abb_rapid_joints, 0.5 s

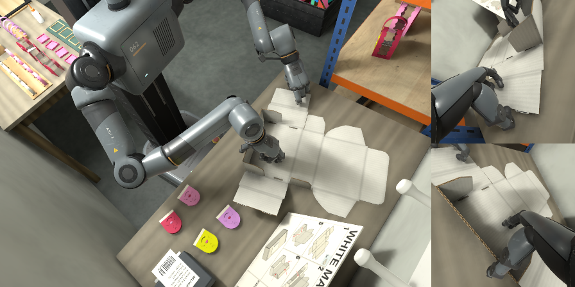R joints 44 36 -47 107 48 -90 34, 539 -65 40, -30 -17 -94, 83 43 -35, 96, tips 17 -11 121, 29 104 124, 6 112 124, -13 40 67. L joints 12 71 -36 124 42 -42 16, 531 232 7, 17 6 -98, -78 62 -10, 29, tips 20 -16 108, 27 -78 109, 6 -44 75, -13 -40 67. Torso joints 552. Base. Camera 741 -409 869, -37 32 -87, 82 55 -15
T_ROB_R: MoveAbsJ [43.5,36.2,-46.8,106.7,48.3,-90.5,33.8], vmax, fine, tool0;
T_ROB_R: g_MoveTo 96.0;
T_ROB_R: Set_thumb [17.2,-10.5,121.3];
T_ROB_R: Set_index [28.9,104.3,124.1];
T_ROB_R: Set_middle [5.6,111.8,123.8];
T_ROB_R: Set_ring [-13.1,40.4,66.6];
T_ROB_L: MoveAbsJ [12.0,70.9,-35.8,123.6,42.2,-41.7,15.5], vmax, fine, tool0;
T_ROB_L: g_MoveTo 28.8;
T_ROB_L: Set_thumb [20.1,-15.7,108.0];
T_ROB_L: Set_index [26.8,-78.1,108.9];
T_ROB_L: Set_middle [5.6,-43.8,75.0];
T_ROB_L: Set_ring [-13.1,-40.4,66.8];
Set_torso [551.8];
Set_base [0.0,0.0,0.0];

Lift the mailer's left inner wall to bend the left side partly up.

T_ROB_R: MoveAbsJ [43.9,35.2,-47.7,104.1,50.4,-91.6,33.0], vmax, fine, tool0;
T_ROB_R: g_MoveTo 86.6;
T_ROB_R: Set_thumb [18.0,-8.1,122.0];
T_ROB_R: Set_index [28.9,105.9,123.2];
T_ROB_R: Set_middle [5.6,102.2,126.9];
T_ROB_R: Set_ring [-13.2,40.4,66.7];
T_ROB_L: MoveAbsJ [14.8,73.1,-33.4,127.2,46.1,-45.7,17.4], vmax, fine, tool0;
T_ROB_L: g_MoveTo 28.2;
T_ROB_L: Set_thumb [21.0,-15.6,107.0];
T_ROB_L: Set_index [26.5,-78.1,109.0];
T_ROB_L: Set_middle [5.6,-43.8,75.1];
T_ROB_L: Set_ring [-13.1,-40.4,66.9];
